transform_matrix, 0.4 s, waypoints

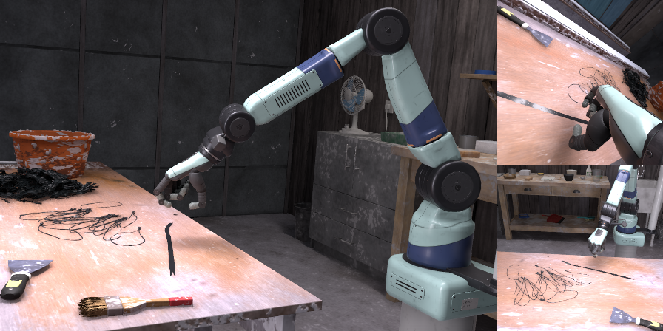R 264 562 83, 0 0 -100, 51 86 0, 23, tips 17 20 106, 16 74 108, 6 44 74, -10 40 66, -21 39 60. Camera -969 1055 387, 87 -47 -14, -46 -88 7
matrix: -0.860 0.511 0.000 0.264 0.511 0.860 0.003 0.562 0.001 0.003 -1.000 0.083; gripper: 0.023; thumb: 0.017 0.020 0.106; index: 0.016 0.074 0.108; middle: 0.006 0.044 0.074; ring: -0.010 0.040 0.066; little: -0.021 0.039 0.060

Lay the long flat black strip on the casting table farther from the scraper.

matrix: -0.860 0.511 -0.001 0.257 0.511 0.860 0.002 0.550 0.002 0.001 -1.000 0.109; gripper: 0.024; index: 0.016 0.073 0.107; middle: 0.006 0.044 0.075
